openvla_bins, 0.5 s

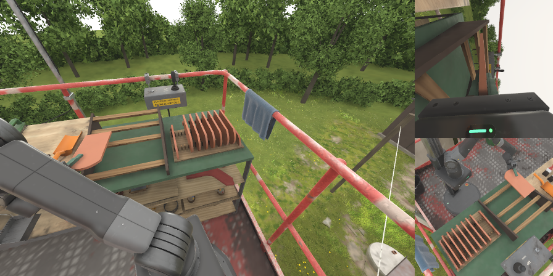R -590 94 693, 9 -59 80, -2 -81 -59, 12. Base. Camera 693, 0 -76 -65

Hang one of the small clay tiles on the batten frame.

128 139 144 127 129 129 0 128 128 128
